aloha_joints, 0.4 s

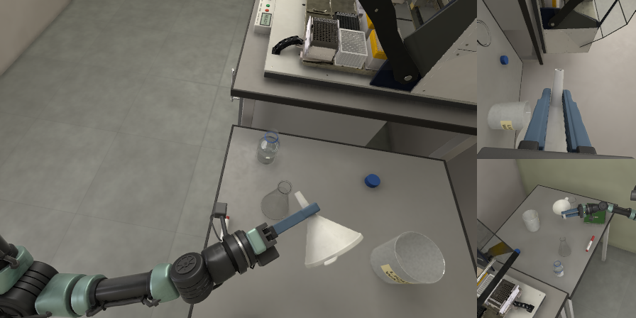R joints 83 33 -78 101 88 -27 45, 627 -59 254, 91 42 0, 5 -11 99, 18. Torso joints 586. Camera 456 -203 713, 8 50 -86, 100 -7 5
[1.445, 0.570, -1.363, 1.767, 1.544, -0.464, 0.783, 0.22, 0.586]

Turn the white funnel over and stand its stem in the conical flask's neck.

[1.448, 0.590, -1.453, 1.838, 1.364, -0.381, 0.408, 0.15, 0.587]
